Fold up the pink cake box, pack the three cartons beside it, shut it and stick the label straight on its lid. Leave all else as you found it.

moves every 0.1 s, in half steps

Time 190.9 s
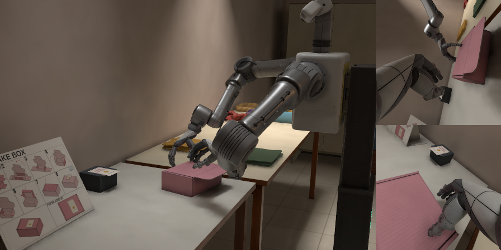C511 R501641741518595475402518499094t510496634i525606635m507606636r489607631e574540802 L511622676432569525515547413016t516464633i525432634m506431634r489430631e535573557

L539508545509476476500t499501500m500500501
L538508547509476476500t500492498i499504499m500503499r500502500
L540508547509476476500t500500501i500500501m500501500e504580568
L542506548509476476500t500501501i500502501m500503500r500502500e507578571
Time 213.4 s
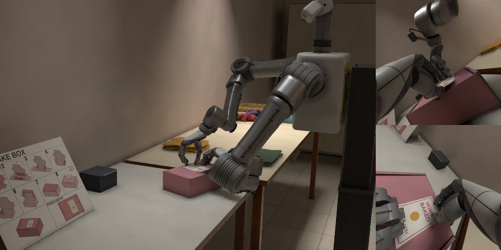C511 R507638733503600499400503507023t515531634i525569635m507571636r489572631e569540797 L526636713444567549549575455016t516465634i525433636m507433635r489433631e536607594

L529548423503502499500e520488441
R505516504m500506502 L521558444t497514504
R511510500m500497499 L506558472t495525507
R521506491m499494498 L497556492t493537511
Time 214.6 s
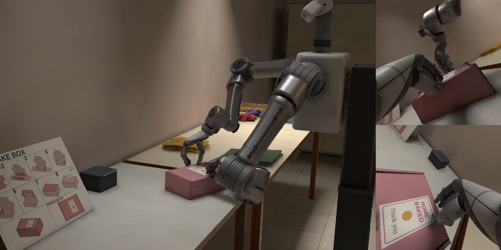C511 R509638731503600500400503509028t515530634i525577637m507570635r489572631e568541797 L531641701443563554547578458000t520445628i525433635m506434636r489432631e540606586

R505506498499498497500t500502500i500485496
Ri500484496 Li500501500r500501500
R505498498t500503500i500483496 L499510497
R505486498500498500500i499482495 L498490499498500499500
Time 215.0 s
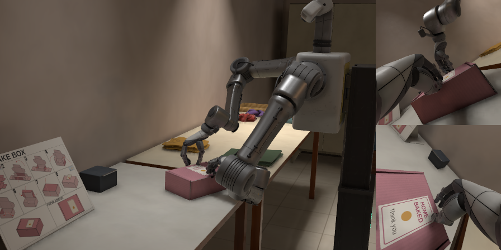C511 R509637732504600500400504509027t515530634i526576636m506570635r489572631e568540797 L531640701444563554547578458000t519448630i525433635m506433636r489432631e540606585

R520486482500506500500i498481495 L504488491500500500500t491551505e496492494
R539494459499516497500i498484495 L513500473e500490483
R538508457498514495500 L519518450494506498500t494537501e500474461
R527520469 L521536433489516496500e491456445
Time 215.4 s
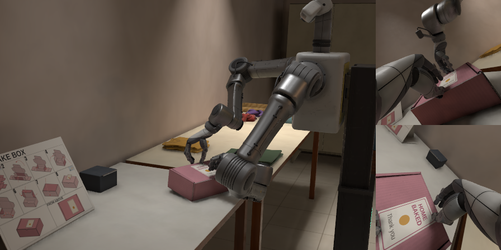C511 R514635726504600499402504518023t515531635i525569635m506570635r489572631e566540795 L534637696445564554547577457015t516464634i525433635m506433636r489433631e540602581

R515524484t500502499 L511554449491516496500t494534501
R509526493 L498568476
R508522497t501504499i499493497 L491562496
Ri499493498 L485550507494500498500t490556509
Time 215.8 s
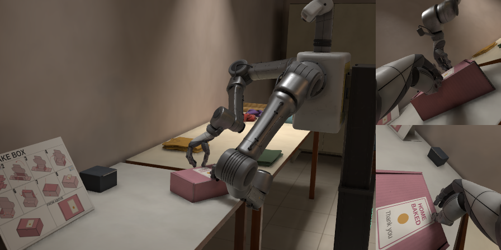C511 R515638725505600499402505518021t516532634i525568634m506570635r489572631e566543794 L535643691450565557544576452000t521439624i525432636m506433636r489433631e539598576

L481546512
R498500499500500500500 L500500496500500500500t489562512i500502500r500499500
Rt500498501i500490498 L499500497
Ri500492498
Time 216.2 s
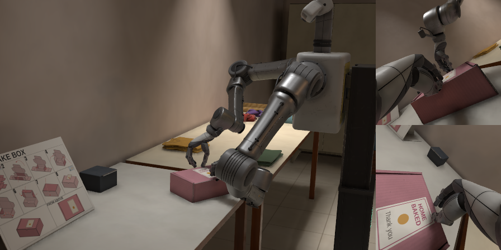C511 R515638725505600499402505519019t516532634i524564634m506570635r489572631e566544794 L535640692450565557545576453000t519449629i525433636m506432636r489432631e539598576

Rt500499500i500497499
Ri500498499
Rt500498500i500499499 L497524497
Ri500500499
R501500498i500502501 L496518499t491550506r500501500
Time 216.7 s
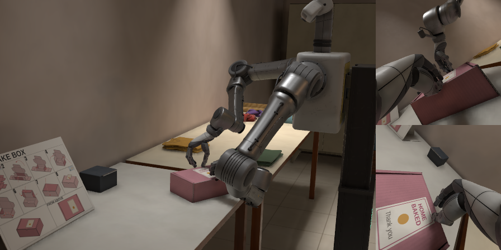C511 R515638725504600499402504519020t515532634i524564634m506570635r489572631e566544794 L534640692450565557544576453000t519449629i525433636m506433636r489432631e538598576

R500490500i500503501 L493496506498500499500
R503482499500502500500t500498501i501504501 L492476510500500500500e487492506
R513484488500506500500t500500501i501504501 L494468504e486486503
R523492474500508500500t500501500 L500470489499502502500
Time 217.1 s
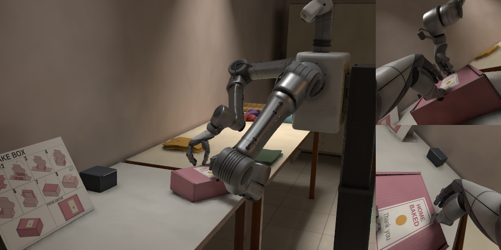C511 R516635724505600499402505520023t515530635i525569635m506570635r489572631e566542794 L534634694450565558545576453027t514476636i525433636m506433636r489433631e537597577

R528498466500510500500 L509482454496510500500t496523500
R528498466500508500500 L520498426494518500500t498512500
R523502472e486510480 L530516428496514500500t499504500
R519508479501502498500 L530536449t500499500
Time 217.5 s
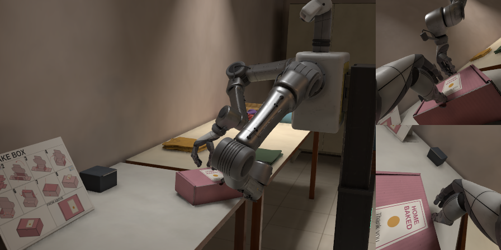C511 R521635717505600499403505526023t515531634i525570635m506570635r489572631e563545790 L537633682455566560540575447035t513484637i525433636m506433636r489433631e536587566

R511512489 L520560476t500499500e511512500
R505516498 L507576494t499504500e506526519
R503520497t499496501 L498578512e504534529
R501518496 L492570521t495530506e502536533
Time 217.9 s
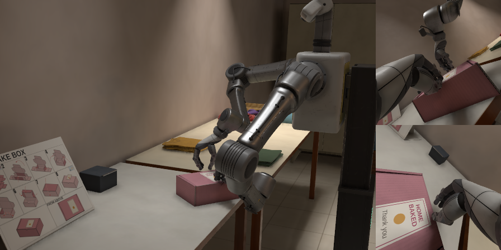C511 R522638716506600499404506526022t515532634i525570635m506570635r489572631e562547788 L538642679455566561540576448000t521441625i525432636m506433636r489433631e538589566

R502510501 L489552524t492544511
R500500504 L499500504500500500500t490553513
L499500504t490556513m500504500
Lt490553510m500502500
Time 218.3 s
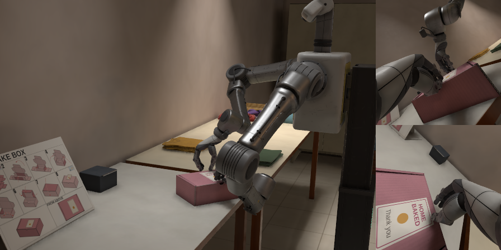C511 R522638716506600499404506526024t515531634i525570636m506570635r489572631e562548788 L538641680455564562539577450000t520446627i525432636m506433635r489433631e538589567

Lt491550508
Lt491552508m500499500
Lt491553508
R500490500 L501520498t491552507
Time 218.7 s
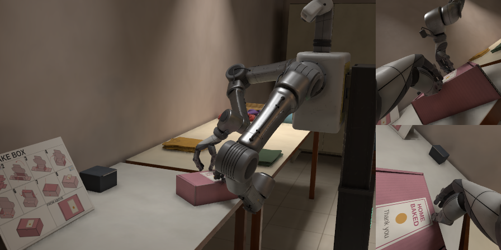C511 R522638716506600499404506526024t515531634i525570636m506570635r489572631e562548788 L538640681455564562539577450000t519448629i525433636m506433635r489433631e538589567

R497478501 L500520500
R495480502499488502500 L493520508
R495492502500474504500 L487520518
R493500506500468506500e510484514 L479522526
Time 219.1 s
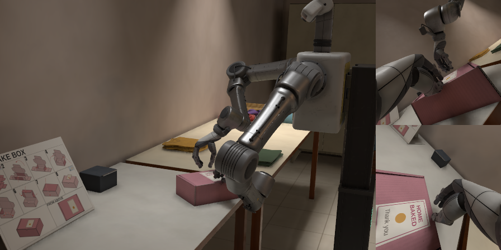C511 R522635716504600500402504517024t515530635i525570636m506570635r489572631e563545790 L538639681455564562539577449003t518452630i525433636m506433635r489433631e538589567

R489502507500466506500e511482517 L472526534
R488502508498466506500 L469528537
R488502508498466506500 L471528536
R491502507498466506500 L474528535e487518534
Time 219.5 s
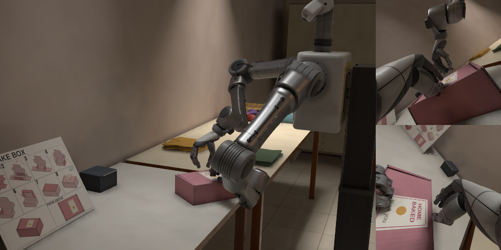C511 R519635717499600500400499492024t515530635i525570636m506570635r489572631e566542794 L534639687455565562540576449006t518455632i525433636m506433635r489433631e535590570

R491500507500468506500 L474528535e486518536
R493506506499478504500 L479528528
R496516505
R499520502
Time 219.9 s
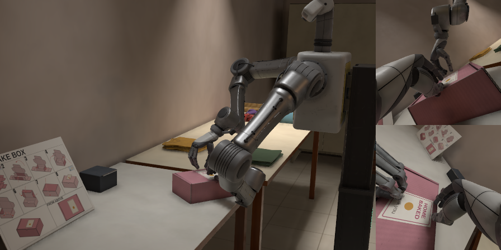C511 R518637717497600500403497475024t515530635i525570636m506570635r489572631e568542797 L531639690456565562540576449007t518456632i525433636m506433635r489433631e533591574

R499518502
R499512502
Rt500501500
hold
hold
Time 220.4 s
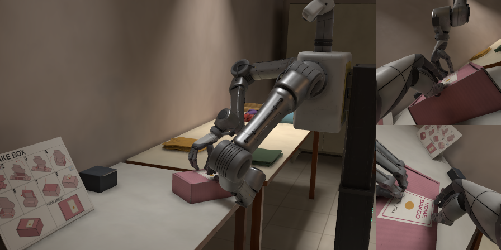C511 R518638717497600499403497476024t515530634i525570636m506570635r489572631e568543796 L531639690455565562540576449007t518456632i525433636m506433635r489433631e533591574

R508512490 L493524506
R516512476e487514482 L494520504
R518512468e484514479 L495520502
R520510465e488522481
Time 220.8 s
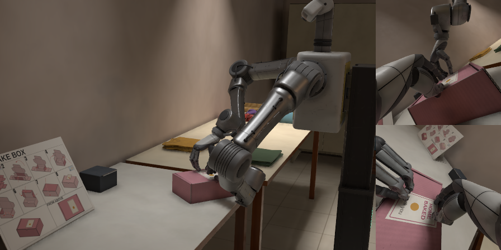C511 R520638714497600499403497475021t516533634i525570636m506570635r489572631e566544794 L531639691455565562540576449008t517457632i525433636m506433635r489433631e533591573

R522510465t499497501
R522510464t499496501
R522508465m500501500
R520508469t499495501 L495520502
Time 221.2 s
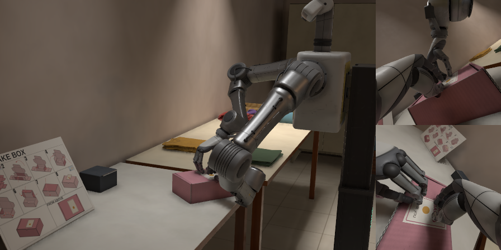C511 R524638706497600499403497476021t516533634i525570636m506570635r489572631e564547790 L531639691455565562540576449008t517457632i525433636m506433635r489433631e533591573

R514508480 L495506502
Rt499495501 L496490500
Rt499494501 L497480497
L502472490
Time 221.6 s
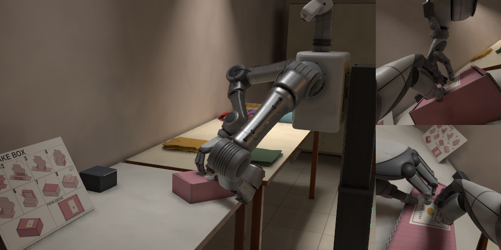C511 R525638704497600499403497476022t516532634i525570636m506571635r489572631e563548789 L531635691455565562540576449024t515472635i525433636m506433635r489433631e533589572

Rt499494501 L507468488t496526500e494482487
Rt499494501 L509468488t497516500e493482489
L507476494t500497500
R504508500 L503486499t504475500
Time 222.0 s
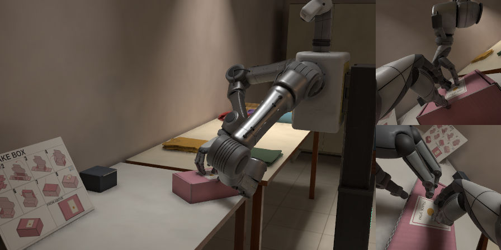C511 R525638704497600499403497476024t515530634i525570636m506571635r489572631e563548789 L532629688455565561540576448046t511495636i525433636m506433635r489433631e532586570

Rt499495501 Lt505473499
Lt503480498
L502500501
Rt499497501
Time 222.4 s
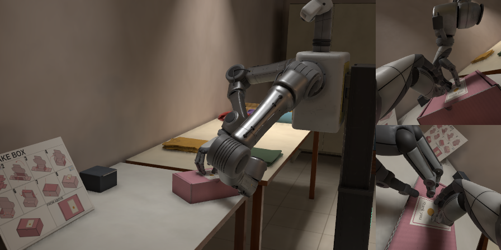C511 R525638704497600499403497476025t515530634i525570636m506571635r489572631e563548789 L532628688455565561540576449018t516467635i525433636m506433635r489433631e532586569

hold
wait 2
L504500500
Rt500497501
hold
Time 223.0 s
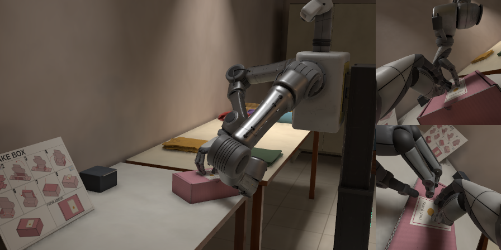C511 R525638704497600499403497476025t515530634i525570636m506571635r489572631e563548789 L532628688455565561540576449017t516466635i525433636m506433635r489433631e533586569

hold
L518506464496512499500
Rt500498500 L533518429494524498500
L537542426496520499500e503450458
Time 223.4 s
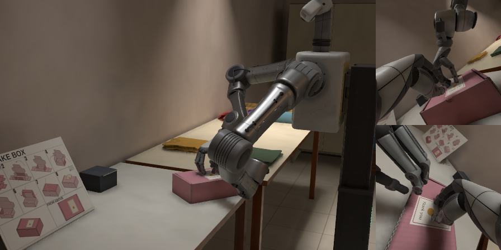C511 R525638704497600499403497476025t515530634i525570636m506571635r489572631e563548789 L536630681460566563536575444017t516466635i525433636m506433635r489433631e533579563

L529568447498510499500e507494488
L513588483e507532515
L498590512e504550536
L493558519
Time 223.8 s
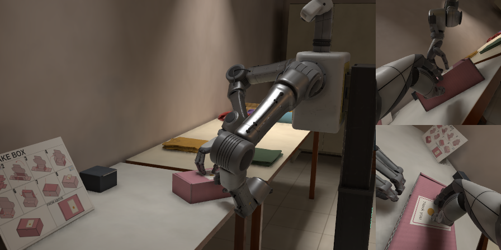C511 R525638704497600499403497476025t515530634i525570636m506571635r489572631e563548789 L538647676463566565533575442017t516466635i525433636m506433635r489433631e534583565

Rt500499501 L494522515
L495504513
R504508500 L495500513
R508508495 L495500513
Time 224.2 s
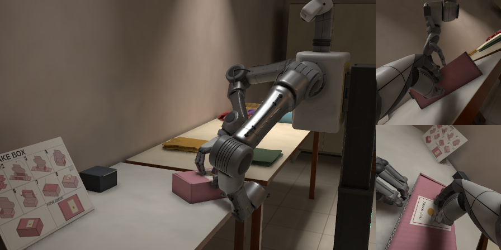C511 R525638704497600499403497476024t515530634i525570636m506571635r489572631e563548789 L537650679463567565533574442017t516466635i525433636m506433635r489433631e534586568

R511508487 L495500513
R513508482e491512484 L494500515
R513508482 L491502518
R513508483 L490502520
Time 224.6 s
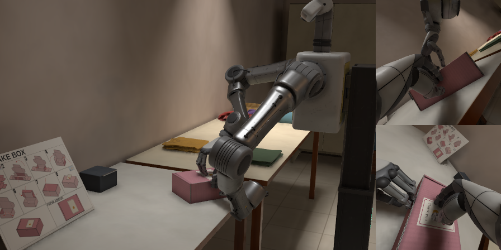C511 R527638700497600500403497476024t515531634i525570636m506571635r489572631e561549786 L536650681463566565533575442015t516466635i525433636m506436634r489433631e533587569

R515504484 L490502520498502499500m501495502
R512484490
R508462501t499497500i500501500m500501500r500501500 L499498504m501495503
R512452530t499496500i500505500m500504500r500504500e512454530 L505484476
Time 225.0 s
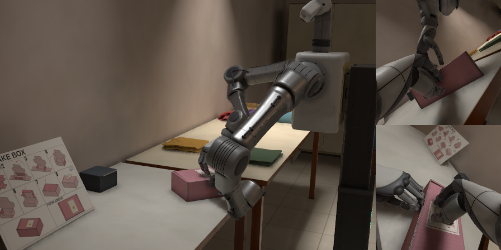C511 R528635699497600499403497476026t515529635i525570636m506571635r489572631e561548786 L534650683464567565533574442017t516466635i525433636m507432636r489433631e532587570

R523458558t499493499i500508500m500508500r500508500e531454553 L506472451m500499501
R527464575t499491499i500510500m500510500r500510500e547456567 L493462444m499502499
R528466577t498490500i500511500m500510500r500510500e552456565 L477456453
R527466576t498490500i500511500m500510500r500510500 L466452459m500502499
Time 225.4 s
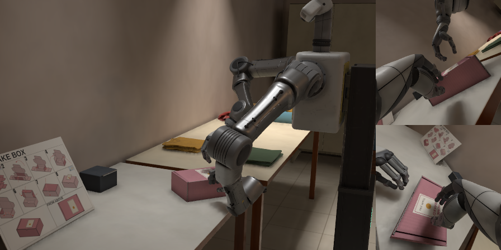C511 R533627713496600499403496476047t513520634i525582636m507582636r489583631e570538799 L532643672464567565533574441017t516466635i525433636m506432636r489433631e532576562

R527466576t498490500i500511500m500511500r500511500 L459452461t500501500i500499500m500500499r500499500
R527466575t498489500i500510500m500511500r500511500 L444456468t499504500i500495500m500496500r500495500
R525468569t498489500i500510500m500511500r500511500e564452546 L430460476t499507500i500492500m500492500r500492500
R515480544t498489500i499510500m500511500r500510500e539466526 L422460481t498510500i500490500m500490500r500490500
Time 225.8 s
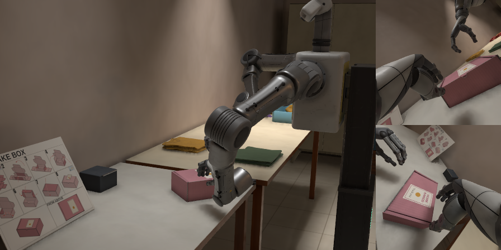C511 R538619728496600499403496476074t511506634i525596636m507596636r489597632e584529811 L520633665464567565533574441025t515470635i525428636m507429636r489428631e530561556

Rt498489500i499511500m500511500r500510500 L421462483t498511500i500490500m500490500r500490500
Rt498490499m500510499r500511500 L422462481t498511500i500490500m500489500r500489500
R501498498t499491499i500506500m500509500r500509500 L432466483t498511500i500489500m500489500r500489500
Ri500506499m500506500r500506500 L457478490t498511500i500489500m500489500r500489500
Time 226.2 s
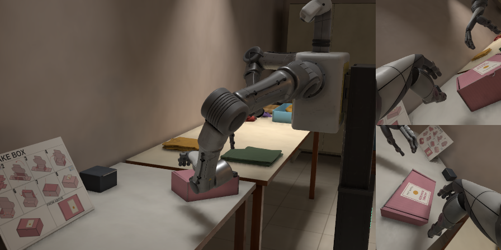C511 R539619730497600499403497476101t509492634i525608636m507610635r489611632e586528813 L503626661464567565533574442053t513483635i525415636m507414636r489414632e527549555

L482488495t498511500i500489500m500490500r500490500
L498494499t498510499i500489500m500490500r500490500
Lt498510499i500490500m500489500r500490500
Lt498511499i500490499m500489499r500489500
